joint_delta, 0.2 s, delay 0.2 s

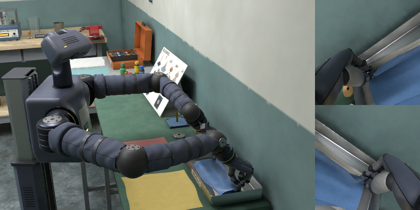R joints 90 36 -96 76 76 -51 31, 691 -172 40, -2 3 -100, 96 27 -1, 0, tips 15 41 123, 25 49 125, 5 41 121, -10 43 56, -22 42 51. L joints 90 17 -95 85 54 -81 89, 631 33 39, 0 -4 -100, -96 -27 1, 0, tips 17 -42 125, 25 -51 126, 6 -46 123, -10 -43 56, -22 -42 51. Torso joints 615. Base. Camera 479 -1404 843, -5 93 -37, 100 5 -2

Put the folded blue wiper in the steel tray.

R496495500491499505497500t507539476i491477488m498489492r500500500l501499501 L496498499492496506497500t505456473i491523488m498516489r500500500l500500500 B500500500
